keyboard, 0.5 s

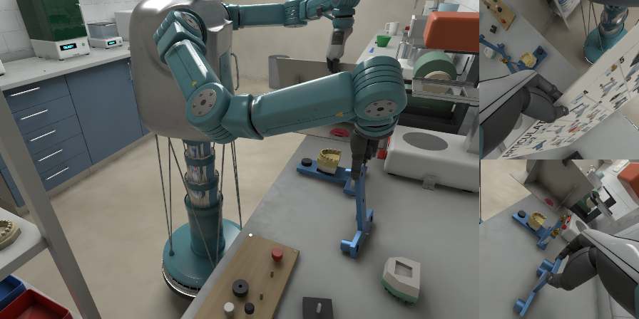R 241 325 500, 0 100 0, 57 0 82, 17, tips 15 24 124, 15 68 125, 7 44 68. L 330 256 1026, 32 82 47, 36 -56 75, 0, tips 15 -40 124, 24 -52 126, 6 -52 125. Base. Camera 1399, 0 52 86, 100 1 0

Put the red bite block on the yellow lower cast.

R> a34 f9 w24 x15 middle 0 0 -3 L> index 0 1 -1
